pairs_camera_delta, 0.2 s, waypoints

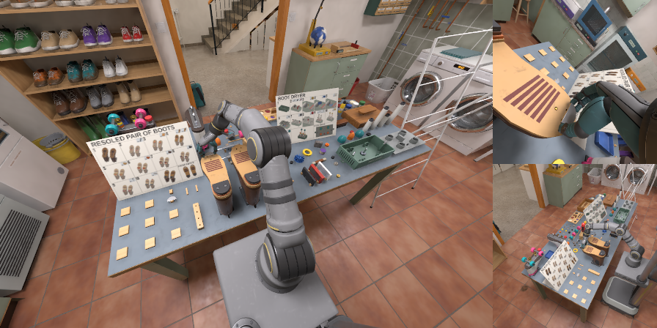R -170 -47 740, -1 65 76, -95 23 -22, 36, tips 13 13 104, 18 65 105, 3 59 105. Base. Head -22 50. Camera 741, 0 -64 -77

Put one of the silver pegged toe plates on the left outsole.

position x=+1 y=+2 z=+3 grip=-15 thumb thumb_x=+0 thumb_y=+5 thumb_z=-1 index index_x=+0 index_y=-4 index_z=-1 middle middle_x=+1 middle_y=-2 middle_z=-1 | base forward=+0 left=+0 turn_left=+0.0 | head pan=+0.0 tilt=-0.1
